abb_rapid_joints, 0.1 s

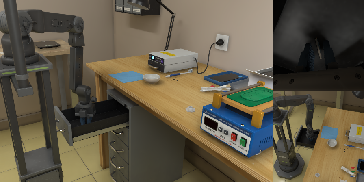R joints -32 92 97 0 -9 162, 279 117 12, 0 0 -100, 77 -64 0, 23. Camera -119 -1012 668, 49 79 -37, 85 -53 1
MoveAbsJ [-32.0,91.8,97.0,-0.4,-8.7,162.3], vmax, fine, tool0;
g_MoveTo 22.6;

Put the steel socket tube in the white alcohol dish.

MoveAbsJ [-31.9,91.8,97.0,-0.5,-8.7,162.4], vmax, fine, tool0;
g_MoveTo 0.0;
